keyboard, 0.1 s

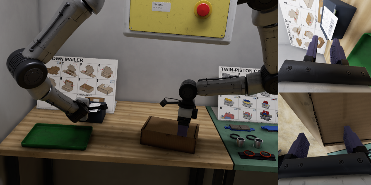R 221 558 1166, -1 100 0, 26 0 97, 80. L -213 544 1306, 6 29 95, -2 96 -29, 30. Base. Camera 664, 2 33 94, 100 -6 0

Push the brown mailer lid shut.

R> d5 r12 w19 x30 L> d1 f12 w8 i2 x10
